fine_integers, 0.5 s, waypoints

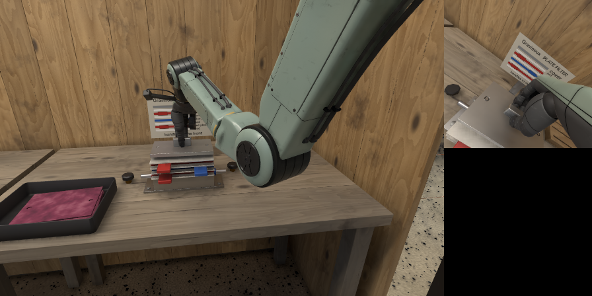R 551 -397 981, 3 -1 -100, 45 -89 2, 12, tips 20 40 148, 31 71 151, 9 71 150, -14 51 67. Base. Camera 158 280 1261, 32 -87 -37, -94 -35 0
55118,-39688,98052,30377,7299,357,1159,1977,4026,14817,3086,7062,15061,874,7130,14950,-1353,5135,6744,0,0,0

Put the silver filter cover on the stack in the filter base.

55166,-39668,97326,30368,7293,365,39,2516,7429,13313,2711,5065,14211,718,5529,14125,-1350,5096,6764,3,1,-1
